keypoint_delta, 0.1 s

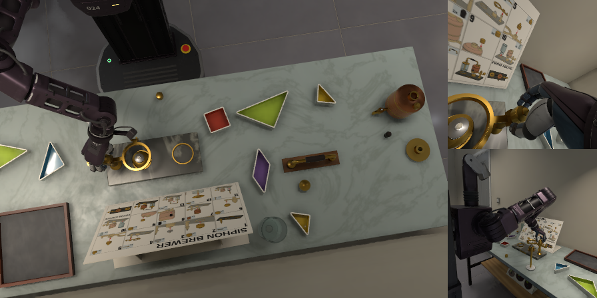R -336 1135 173, -1 100 0, -50 0 -87, 32, tips 13 17 104, 20 61 105, 5 62 105, -8 34 55, -18 33 50. Base. Camera 1266, 0 98 18, 100 0 0

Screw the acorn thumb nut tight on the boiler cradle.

R498500498483500503523501499t500500500i500500500m500500500r500501499l501500500 B500500500
